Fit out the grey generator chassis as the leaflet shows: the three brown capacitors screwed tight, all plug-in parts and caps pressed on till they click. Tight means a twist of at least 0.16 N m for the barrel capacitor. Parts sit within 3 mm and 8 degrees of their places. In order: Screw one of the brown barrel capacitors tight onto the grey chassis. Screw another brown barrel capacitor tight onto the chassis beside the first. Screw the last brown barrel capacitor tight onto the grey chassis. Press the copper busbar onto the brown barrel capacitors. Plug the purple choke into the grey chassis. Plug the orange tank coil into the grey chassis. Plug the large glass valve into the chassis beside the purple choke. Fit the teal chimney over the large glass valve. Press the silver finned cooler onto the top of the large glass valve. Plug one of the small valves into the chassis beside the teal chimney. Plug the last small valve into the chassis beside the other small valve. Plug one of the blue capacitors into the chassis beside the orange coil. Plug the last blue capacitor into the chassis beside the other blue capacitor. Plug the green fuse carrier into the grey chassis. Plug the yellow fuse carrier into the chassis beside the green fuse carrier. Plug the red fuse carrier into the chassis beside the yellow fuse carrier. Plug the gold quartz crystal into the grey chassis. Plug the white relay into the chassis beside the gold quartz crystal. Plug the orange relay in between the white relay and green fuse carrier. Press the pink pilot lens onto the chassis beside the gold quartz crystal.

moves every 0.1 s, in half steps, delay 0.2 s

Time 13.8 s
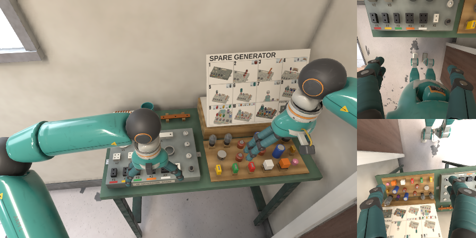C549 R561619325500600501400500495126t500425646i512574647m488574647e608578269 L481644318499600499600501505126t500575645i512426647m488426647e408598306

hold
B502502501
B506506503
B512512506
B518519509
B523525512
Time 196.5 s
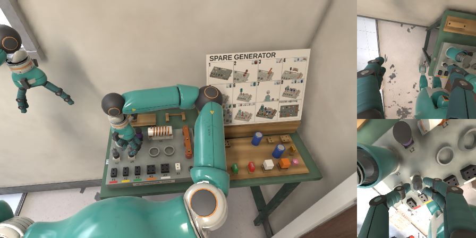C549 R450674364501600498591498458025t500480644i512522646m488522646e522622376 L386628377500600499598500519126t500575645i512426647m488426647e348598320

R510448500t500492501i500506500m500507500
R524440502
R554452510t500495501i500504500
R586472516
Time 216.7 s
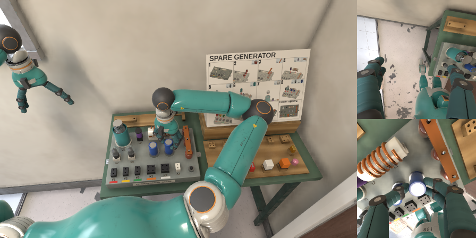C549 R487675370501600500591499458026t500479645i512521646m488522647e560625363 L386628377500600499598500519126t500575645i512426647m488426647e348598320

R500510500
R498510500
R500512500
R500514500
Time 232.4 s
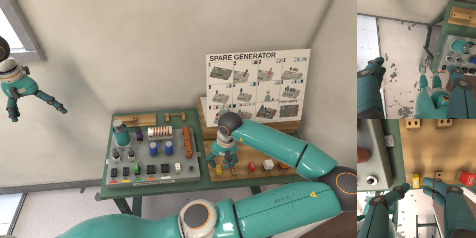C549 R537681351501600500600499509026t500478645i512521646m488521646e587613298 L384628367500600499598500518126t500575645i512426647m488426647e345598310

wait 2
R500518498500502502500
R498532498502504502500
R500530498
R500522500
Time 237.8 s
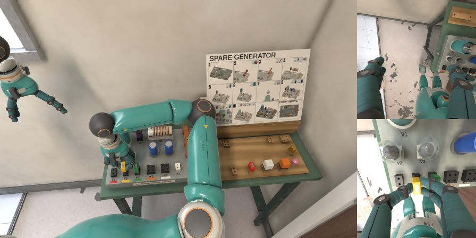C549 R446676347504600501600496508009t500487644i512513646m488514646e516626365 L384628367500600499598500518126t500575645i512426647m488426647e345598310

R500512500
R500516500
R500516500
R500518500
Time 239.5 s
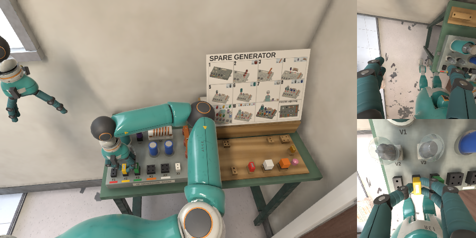C549 R446680347504600501600496508009t500487644i512514646m488514645e516629365 L384628367500600499598500518126t500575645i512426647m488426647e345598310

R500500500t500499500i500499500m500499500
Rt500499500i500501500m500501500
R500496500t500498500i500503500m500503500
R500482500t500497500i500503500m500503500
R502466500i500503500m500503500
R514452500t500498500i500503500
R532448502t500497500i500503500m500502500
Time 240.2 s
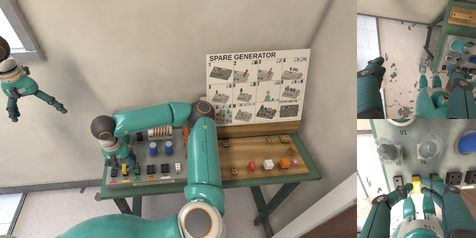C549 R447677347504600501600496508017t500483644i512517646m488518646e516627365 L384628367500600499598500518126t500575645i512426647m488426647e345598310

R562462504t500496501m500502500
R592484506i500502500
R614498508498500502500t500497501m500502501
R626504508
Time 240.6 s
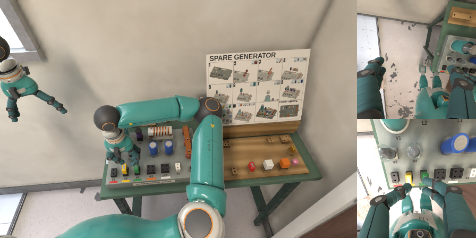C549 R456668347503600501600497508023t500480645i512520646m488520646e529623362 L384628367500600499598500518126t500575645i512426647m488426647e345598310

R628510506e640504438
R628512506e638494418
R628512508
R628510508498500500500
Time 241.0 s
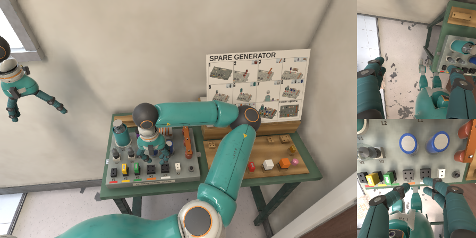C549 R480669349502600500600498508026t500478645i512521646m488522647e552624354 L384628367500600499598500518126t500575645i512426647m488426647e345598310

R628512506
R628512506500500500500
R628512506500500500500
R628510506500500500500
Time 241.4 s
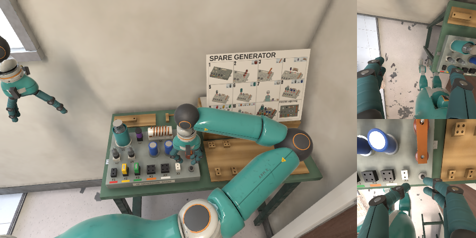C549 R512672350501600500600499508027t500478645i512521646m488522647e582620320 L384628367500600499598500518126t500575645i512426647m488426647e344598310

R624510508e520466378
R618510508500500500500e510478402
R610510506
R600510504500498500500
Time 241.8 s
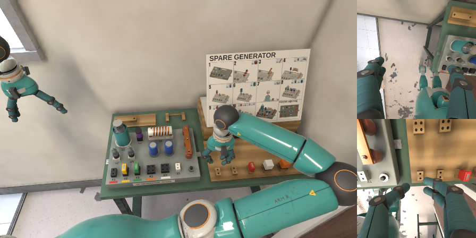C549 R536674351501600500600499508027t500478645i512521646m488522647e587613298 L384628367500600499598500518126t500575645i512426647m488426647e344598310

R586510504
R572512504500500500500
R556518504
R544522502
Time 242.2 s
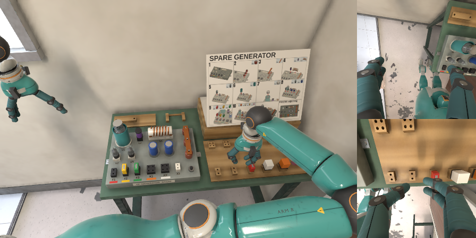C549 R559676352500600500600500509027t500478645i512521646m488522647e587609284 L384628367500600499598500518126t500575645i512426647m488426647e344598310

R530522502
R518516502e502506498
R508508500
R502502500
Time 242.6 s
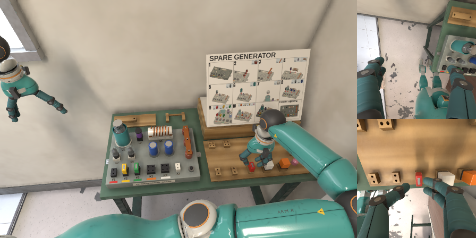C549 R569681353500600500600500509027t500478645i512521646m488522647e586608282 L384628367500600499598500518126t500575645i512426647m488426647e345598310

hold
hold
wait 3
R498516502
R498528504500502500500
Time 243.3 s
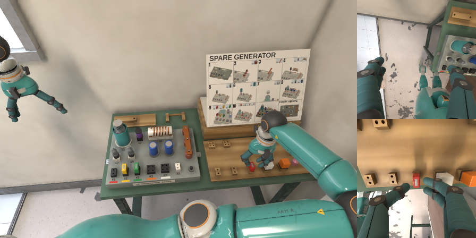C549 R570682353500600500600500509027t500478645i512521646m488522647e587609282 L384628367500600499598500518126t500575645i512426647m488426647e345598310

R498526504
R500518500
R500510500
hold
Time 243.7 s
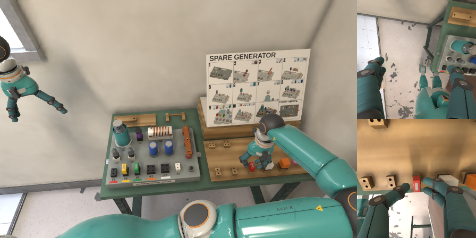C549 R569686354500600500600500508027t500478645i512521646m488522647e587609284 L384628367500600499598500518126t500575645i512426647m488426647e345598310

R500500500
hold
Rt500504500i500496500m500495500
Rt500508500i500492500m500492500
Rt500508498i500494499m500493498
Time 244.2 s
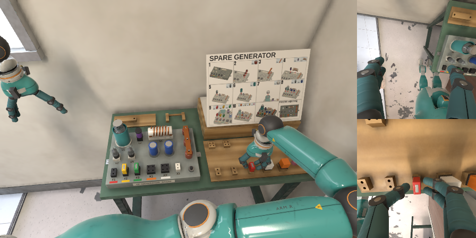C549 R570687354500600500600500508026t500478645i512521646m488522647e587609284 L384628367500600499598500518126t500575645i512426647m488426647e345598310

Rt500502500i500498500m500497499
Ri500496500m500495500
Rt500509497i500493498m500493498
Rt500522489i500484493m500484493
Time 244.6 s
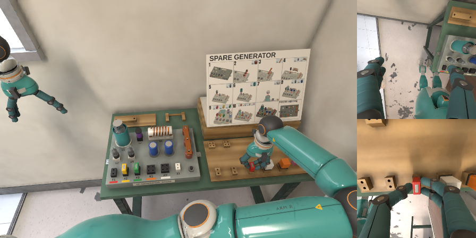C549 R570687354500600500600500508015t500483645i512516646m488515646e587609284 L384628367500600499598500518126t500575645i512426647m488426647e345598310

Rt500532481i500477488m500477488
R500496500m500477488
R500482500i500476488m500476488
R496466500t500529483
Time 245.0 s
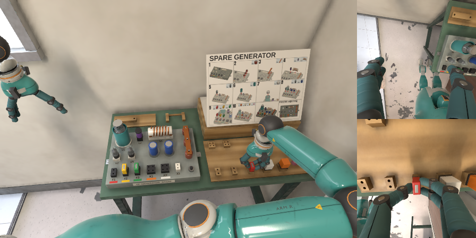C549 R570687354500600500600500508009t500487644i512513646m488513646e587609284 L384628367500600499598500518126t500575645i512426647m488426647e345598310

R478460498
R454462498
R426470496
R404476494e506512532
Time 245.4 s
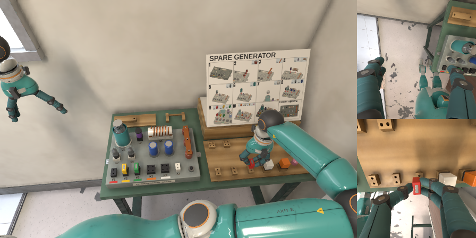C549 R566680353500600501600500508009t500487644i512513646m488513646e587609283 L384628367500600499598500518126t500575645i512426647m488426647e345598310

R388476494e506518552
R378476494e502520572
R374478492e496526594
R374476492
